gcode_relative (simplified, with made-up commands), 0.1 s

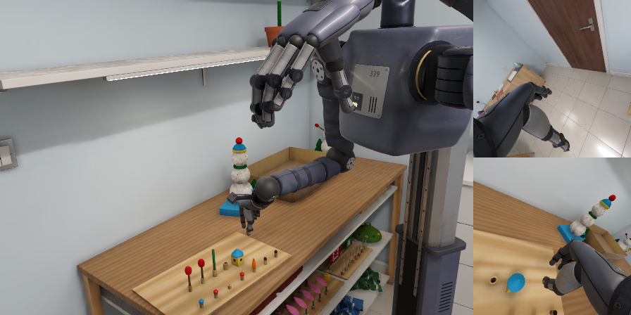R 321 -328 874, 6 -10 -99, 2 -99 10, 15, tips 15 25 124, 15 68 126, 6 43 74, -10 40 66, -22 39 59. L 471 351 1398, 0 0 -100, -100 0 0, 96, tips 15 12 123, 21 -106 124, 4 -106 125, -13 -107 122, -28 -104 102. Camera 694 764 1489, -29 -91 -30, -95 32 -5

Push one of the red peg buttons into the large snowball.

T1 G91 G1 X10.5 Y20.2 Z-5.5 A0.8 B2.5 C2.0 S15.3
